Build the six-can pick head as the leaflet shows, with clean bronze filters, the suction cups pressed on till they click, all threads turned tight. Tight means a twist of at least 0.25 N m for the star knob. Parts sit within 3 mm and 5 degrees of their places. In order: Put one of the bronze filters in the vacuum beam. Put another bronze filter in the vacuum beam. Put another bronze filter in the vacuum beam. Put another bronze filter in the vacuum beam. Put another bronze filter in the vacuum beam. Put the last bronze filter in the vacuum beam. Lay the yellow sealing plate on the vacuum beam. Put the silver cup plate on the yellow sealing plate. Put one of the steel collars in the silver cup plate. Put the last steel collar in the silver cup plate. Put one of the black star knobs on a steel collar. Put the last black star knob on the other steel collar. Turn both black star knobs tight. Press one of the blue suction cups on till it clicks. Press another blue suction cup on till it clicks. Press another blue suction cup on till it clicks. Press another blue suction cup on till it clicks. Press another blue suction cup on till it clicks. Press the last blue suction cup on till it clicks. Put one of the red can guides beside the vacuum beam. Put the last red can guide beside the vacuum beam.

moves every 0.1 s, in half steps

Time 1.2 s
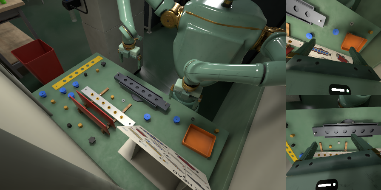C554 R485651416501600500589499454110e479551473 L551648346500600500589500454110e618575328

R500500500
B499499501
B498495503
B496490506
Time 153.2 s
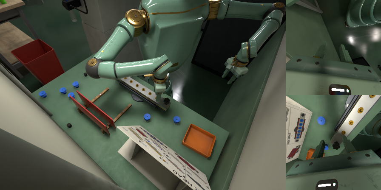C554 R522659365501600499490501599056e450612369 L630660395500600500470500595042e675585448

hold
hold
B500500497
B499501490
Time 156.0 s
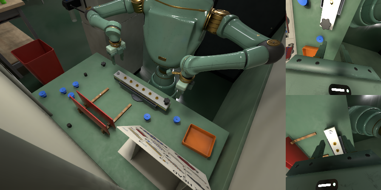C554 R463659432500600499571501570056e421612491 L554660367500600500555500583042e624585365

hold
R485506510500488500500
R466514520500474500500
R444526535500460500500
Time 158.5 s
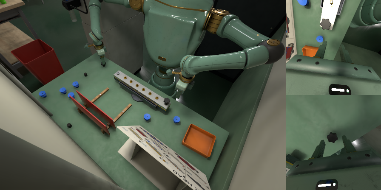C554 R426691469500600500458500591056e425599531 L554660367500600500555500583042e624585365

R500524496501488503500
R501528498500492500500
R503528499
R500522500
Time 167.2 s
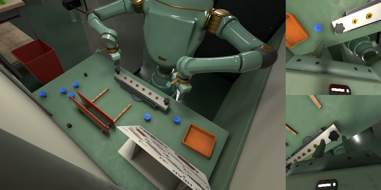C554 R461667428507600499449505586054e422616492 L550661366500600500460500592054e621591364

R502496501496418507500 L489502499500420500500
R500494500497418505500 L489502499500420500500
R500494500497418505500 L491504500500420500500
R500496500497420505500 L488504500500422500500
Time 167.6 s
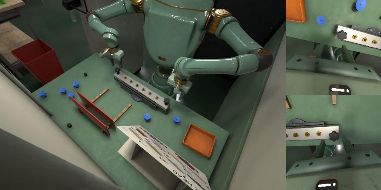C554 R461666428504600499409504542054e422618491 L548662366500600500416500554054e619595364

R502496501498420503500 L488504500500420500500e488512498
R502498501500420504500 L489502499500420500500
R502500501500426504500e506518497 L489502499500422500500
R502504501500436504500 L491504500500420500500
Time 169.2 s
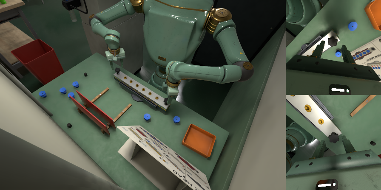C554 R462668428501600499407500463054e424623490 L539667365500600500504500400054e611611364

L499520502
hold
hold
hold
hold
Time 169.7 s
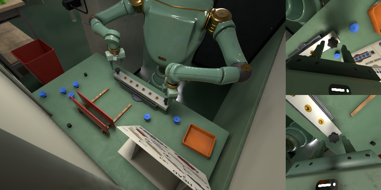C554 R462668428501600499407500464054e424623490 L539669365500600500508500400054e611613364

R499510502 L500508500499498502500
R499522502502498501500 L499520502
R498530503502496501500 L498528503500496500500
R498532503 L496530503
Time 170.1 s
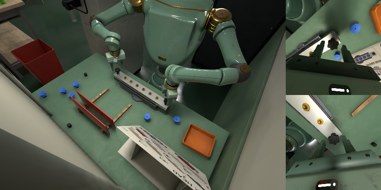C554 R461672428500600500407500462054e425625491 L539673365500600500510500400054e611615365

R495528504500498500500 L497526501500496500500
R498520503499498502500 L499518502
R499508502499498502500 L502508501
R502502501
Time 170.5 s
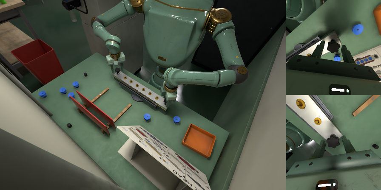C554 R461677429500600500408500461054e426628492 L538677365500600500511500401054e610617366

L500500500
hold
R500500500500500500460 L499500502500500500460
R500498500500500500460 L502498501500500500460
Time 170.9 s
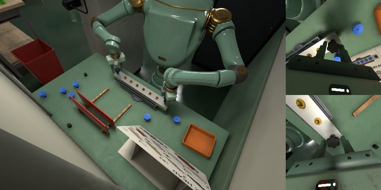C554 R461677429500600500408500461036e426628492 L538677365500600500511500401034e610617366

R502498501500500500460 L502498501500500500460
R502498501500500500490
R500498500500508500490 L502498501500508500500
R500498500500546500490 L502498501500548500500
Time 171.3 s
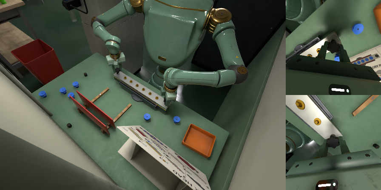C554 R461677429500600500406500466034e426628492 L538677365500600500505500400034e610617366

R500498500500586500500 L500498500500594500500e500470491
R500498500498606499500 L500498500500616500500
R500498500498610499500 L501500498500622500500
R497498501498612499500 L501500498499624502500
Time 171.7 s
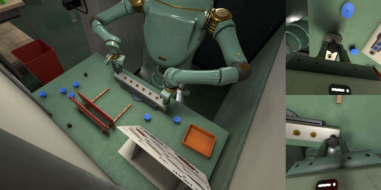C554 R461677429500600500408500540034e425625491 L538677366500600500430500428034e610611364

R497498501498612499500e497492501 L502500497497622501500
R496498500497614501500 L500500496497624501500
R495498502497614501500 L500500496497624501500
R495498502497614501500 L498500495497624501500
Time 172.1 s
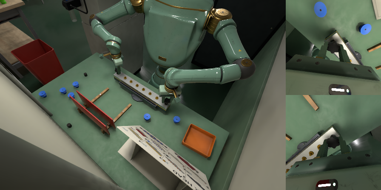C554 R462677428500600500466500594034e424624491 L539677366500600501400500509034e609606363

R494498503498612499500 L498500495497624501500
R494498503498612499500 L498500495496622503500
R493498505498612499500 L496500495496622503500
R493498505497614501500 L496500495496624503500
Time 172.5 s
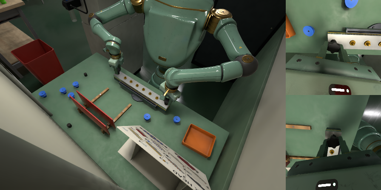C554 R462677428500600500545500589034e424621490 L539677366500600501444500583034e607600362

R493498508499612502500 L495500497496624503500
R493498508499612502500 L495500497498624503500
R495498509499614502500 L495500497498624503500
R495498509497612501500e497494505 L494500499498622503500
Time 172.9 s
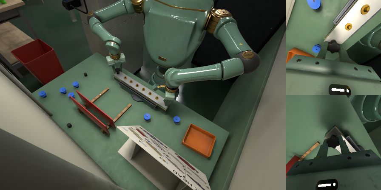C554 R461677428500600500593500538034e423619489 L539677365500600501518499598034e606595362

R497498510497610501500e498496508 L494500499499622502500e487472499
R497498510500612500500 L495500502499626502500
R499498511500612500500 L495500502499624502500
R499498511500612500500 L495500502499624502500
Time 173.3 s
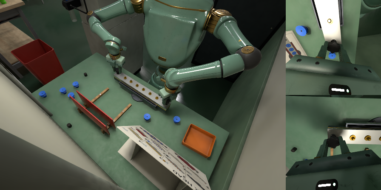C554 R461677428500600500586500450034e422618490 L539677365500600500592499539034e603590362

R499498511500612500500 L496500503499624502500
R501498510500612500500 L496500503499624502500
R501498510498612499500 L498500503499622502500
R502498508498612499500 L498500503499624502500
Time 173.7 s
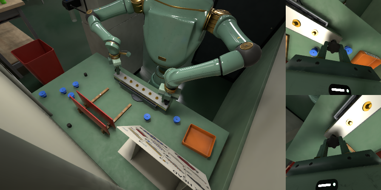C554 R461677428500600500523500403034e422616489 L538677365500600500588500452034e601586362

R502498508498604499500 L498500503499616502500
R503498506498566499500 L501500503499572502500
hold
R502498505498504499500
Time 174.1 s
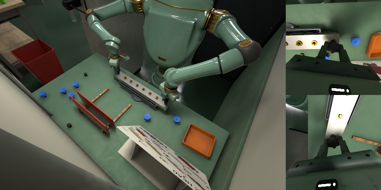C554 R461677428500600500483500401034e421614489 L538677365500600500560500420034e600584362

hold
R501498503500500500500
hold
hold
hold
R502498501500500500500
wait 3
R502498501500500500514 L501500503499500502514
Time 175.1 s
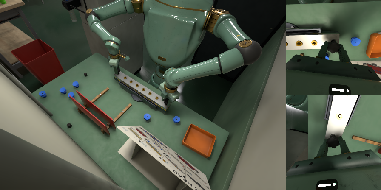C554 R461677428500600501483501402034e422614489 L538677365500600500560500420039e600584362

hold
hold
hold
hold
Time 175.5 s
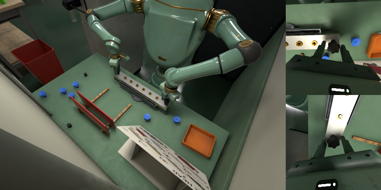C554 R461677428500600501483501402048e422614489 L538677365499600500560500420048e600584362

hold
L500498500
R499500502500468500500 L500498500502470501500
R501500503500422500500 L502498501502424501500
R503500504500390500500 L502500501501390498500
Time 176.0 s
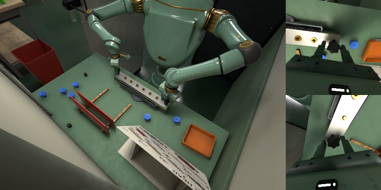C554 R461677428500600500509500400048e422615489 L538677365499600500578501437048e601585362

R503500504500382500500 L500498500500382500500
R501500503502380501500 L500500500500380500500
R500498500502380501500 L500500500502380501500
R500498500502380501500 L500500500502380501500
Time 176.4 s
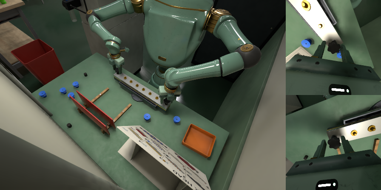C554 R461677429500600500581500442048e422616490 L538677365500600500598500518048e603589362

R500500500502380501500 L502498501500380500500
R502500501502378501500 L501500503500380500500
R500500500502378501500 L500500500499380502500
R502500501503380499500e504516505 L500500500500378500500
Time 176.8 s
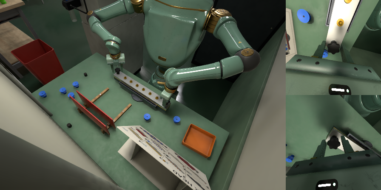C554 R461677429500600500597500526048e422618490 L538677365500600500549500587048e605594362

R500498500502382501500 L502498501502380501500
R499500502500380500500 L500498500500382500500
R502500501500380500500 L499500502500380500500
R500500500502380501500 L499500502500380500500
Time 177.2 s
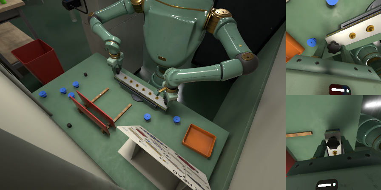C554 R461677429500600500543500590048e423621491 L538677365500600500465500594048e606598362

R500498500502380501500 L502500501500380500500
R502498501502378501500 L502500501500380500500
R501500503500380500500 L500500500500380500500
R499500502500380500500 L500498500500378500500e505520503
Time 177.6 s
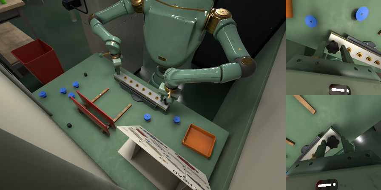C554 R461677429500600500458500591048e424622491 L538677365500600500406500533048e608604363

R500500500502380501500e505518503 L500498500500380500500
R502500501502380501500 L499500502501382503500
R502500501502378501500 L502500501502380501500
R500498500500380500500 L502500501500380500500
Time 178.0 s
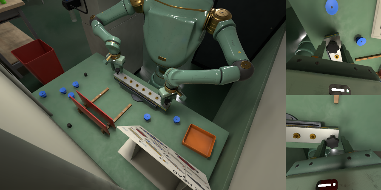C554 R461677429500600500404500527048e425625492 L538677365499600500414500449048e610609363

R500498500500380500500 L500500500500378500500
R500498500500410500500 L499500502500410500500
R502500501500456500500 L500498500500458500500
L500500500500490500500
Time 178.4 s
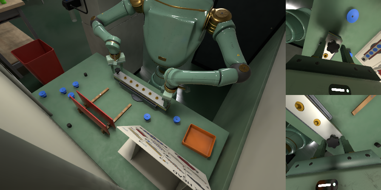C554 R461677429500600500406500465048e426627492 L538677365499600500460500408048e610614365

hold
R500498500500502500460 L499500502500500500460
R500498500500500500460 L499498502500502500460
R500500500500500500465 L502498501500502500460
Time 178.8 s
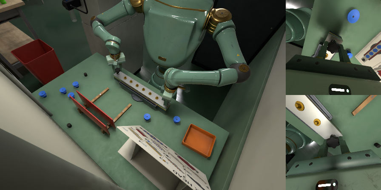C554 R461677429500600500406500465034e426627492 L538677365500600500460500408034e610614365

L501498498500500500490
L501498498500500500490
R500500500500530500500 L501498498500530500490
R500500500500578500500 L501498498500578500500
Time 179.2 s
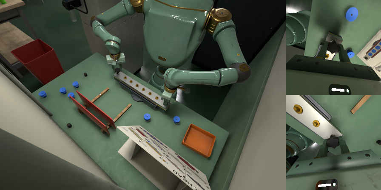C554 R461677429500600500402500480034e425626492 L538677365500600500447500415034e610613364

R500500500500610500500 L501498498497612501500
R499500502498618499500e497492501 L499498497497622501500
R497500501497622501500 L499498497497626501500
R497500501497622501500 L499498497497626501500
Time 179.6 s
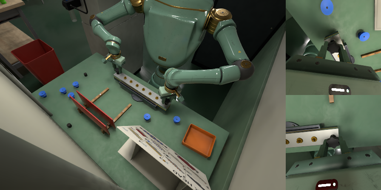C554 R462677429500600500421500561034e425624491 L539677366500600501401500487034e609608363

R497500501498620499500 L499498497497624501500
R495500502498620499500 L499498497497624501500
R495500502498622499500 L497498496497626501500e493466496
R494500503497622501500 L497498496497622501500
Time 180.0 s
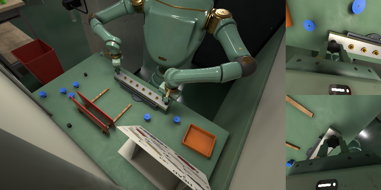C554 R462677428500600500495500600034e424622490 L539677366500600501427500568034e607602362

R494500503497622501500 L497498496496624503500
R494500503497622501500 L497498496498626503500
R494500506497622501500 L497498498499624502500
R494500506497622501500 L497498498499626502500
